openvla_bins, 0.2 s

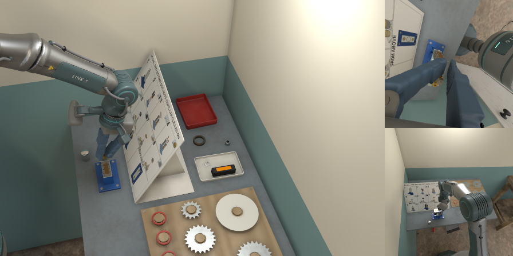R -267 78 1255, -33 72 61, -87 1 -49, 7. Base. Camera 1145, 4 -68 -73

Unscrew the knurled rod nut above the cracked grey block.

131 134 121 128 129 129 26 128 128 128
